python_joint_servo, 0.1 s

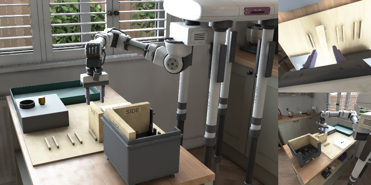R joints 48 103 -83 115 -76 91 -27, 666 88 179, 1 0 -100, 99 10 1, 52. Torso joints 622. Base. Camera 957 1464 711, -32 -89 -33, -94 33 1
arm.servo_j([0.832, 1.798, -1.442, 2.014, -1.318, 1.585, -0.474])
arm.gripper.move(0.052)
torso.move(0.622)
base.move(0.000, 0.000, 0.000)

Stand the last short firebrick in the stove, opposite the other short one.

arm.servo_j([0.832, 1.785, -1.463, 2.021, -1.338, 1.570, -0.472])
